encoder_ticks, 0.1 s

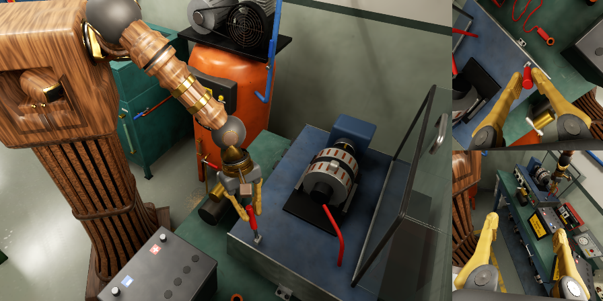R joints 146 36 13 126 46 -43 25, 368 -96 1263, -3 92 -39, 96 14 26, 100. L joints 125 4 -38 95 74 -27 106, 520 504 1130, 36 19 -92, 24 -97 -10, 16. Torso joints 595. Camera 883 366 1712, -70 15 -70, 20 98 1
3707,2455,2191,3480,2570,1557,2332,100,3471,2096,1616,3130,2892,1745,3256,16,595

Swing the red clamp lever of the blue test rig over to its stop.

3707,2456,2189,3480,2569,1557,2332,100,3458,2031,1612,3175,2917,1795,3337,0,595
